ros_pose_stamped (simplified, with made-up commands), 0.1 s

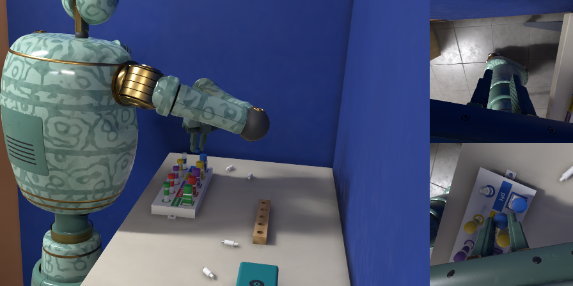R 408 -148 120, 11 21 -97, 90 -43 0, 21. L 400 221 176, 0 1 -100, 22 -98 -1, 28. Base. Camera -1013 -1267 731, 77 56 -31, 61 -79 5
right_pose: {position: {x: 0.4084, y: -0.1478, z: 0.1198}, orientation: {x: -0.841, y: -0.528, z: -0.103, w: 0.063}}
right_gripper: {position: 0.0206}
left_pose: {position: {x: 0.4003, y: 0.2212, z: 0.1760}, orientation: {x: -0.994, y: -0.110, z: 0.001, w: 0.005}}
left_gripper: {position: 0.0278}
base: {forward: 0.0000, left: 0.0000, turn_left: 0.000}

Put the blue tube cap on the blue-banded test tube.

right_pose: {position: {x: 0.4086, y: -0.1077, z: 0.1130}, orientation: {x: -0.838, y: -0.526, z: -0.122, w: 0.078}}
right_gripper: {position: 0.0000}
left_pose: {position: {x: 0.4004, y: 0.2213, z: 0.1759}, orientation: {x: -0.994, y: -0.110, z: 0.001, w: 0.004}}
base: {forward: -0.0001, left: 0.0000, turn_left: 0.000}
